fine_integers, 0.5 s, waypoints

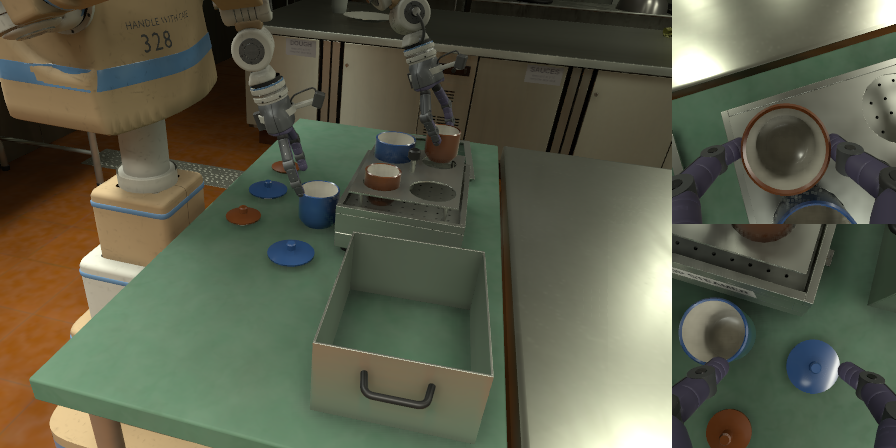R 386 -95 943, 33 8 -94, 25 -97 1, 90, tips 0 -54 146, 0 53 147. L 622 111 989, 42 -12 -90, -27 -96 0, 60, tips 0 40 146, 0 -37 146. Base. Camera 642 -928 1343, -19 85 -50, 97 25 6
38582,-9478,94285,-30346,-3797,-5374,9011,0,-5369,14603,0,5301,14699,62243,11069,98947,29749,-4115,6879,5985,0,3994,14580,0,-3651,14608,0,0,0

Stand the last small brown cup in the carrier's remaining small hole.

38640,-9517,94302,-30355,-3602,-5246,9006,0,-5420,14598,0,5276,14705,62358,11194,95680,29751,-4110,6867,4528,0,1025,13788,0,737,13007,37,78,0
